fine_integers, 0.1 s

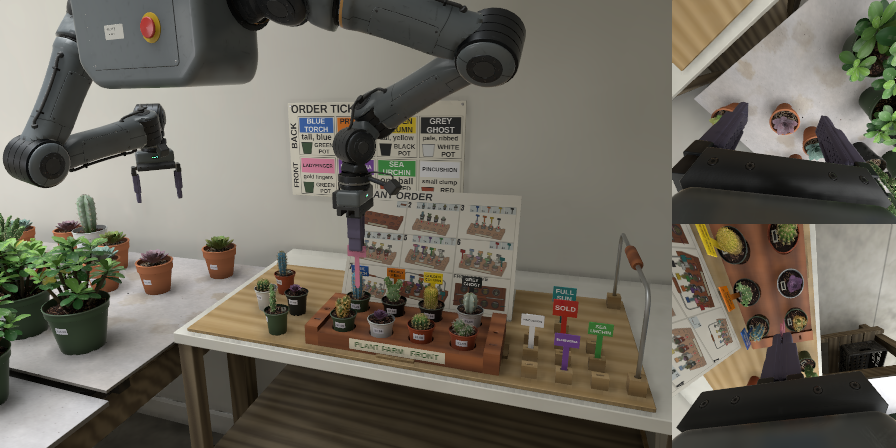R 202 -269 223, 0 0 -100, -99 -17 0, 1. L 213 347 272, 0 0 -100, -82 58 0, 94. Base. Camera -712 -786 567, 82 51 -27, 52 -85 -3
20166,-26883,22323,-24031,20234,-23,112,21295,34666,27187,14430,-27896,-18,9400,0,0,0

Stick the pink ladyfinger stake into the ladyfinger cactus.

19067,-24935,19574,-24041,20257,-7,0,21285,34650,27190,14429,-27895,0,9400,0,1,-1
